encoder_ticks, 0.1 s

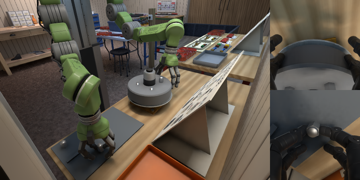R joints 23 19 12 65 140 118 73, 525 -380 20, 0 0 -100, 71 70 0, 14, tips 19 -17 148, 18 13 144, -18 23 146, -18 -23 146. L joints -10 0 44 58 143 129 -50, 512 84 77, -5 -15 -99, 97 -26 0, 110, tips 19 63 147, 18 -63 146, -18 -64 147, -18 64 147. Torso joints 781. Base. Camera 828 -533 450, -55 65 -53, 78 63 -5
2306,2262,2189,2783,3645,3389,2882,14,19,-17,148,18,13,144,-18,23,146,-18,-23,146,1935,2043,2553,2712,3670,3521,1482,110,19,63,147,18,-63,146,-18,-64,147,-18,64,147,781,0,0,2048

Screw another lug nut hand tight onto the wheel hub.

2308,2263,2188,2782,3648,3387,2881,0,18,-6,143,18,5,140,-18,23,146,-18,-23,146,1928,2042,2553,2712,3674,3523,1476,110,19,63,147,18,-63,146,-18,-48,149,-18,51,149,781,0,0,2048
